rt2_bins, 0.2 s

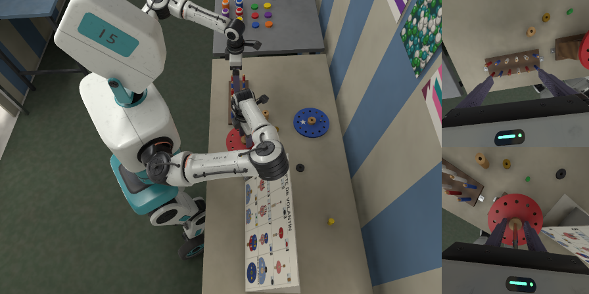R 381 -154 154, 1 0 -100, -12 -99 -1, 48. L 510 106 187, -1 0 -100, -56 -83 0, 128. Base. Camera 43 -692 1226, 19 46 -87, 85 -52 -8

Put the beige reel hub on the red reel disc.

0 128 128 130 128 128 128 159 128 128 128 128 128 128 0 128 128 128
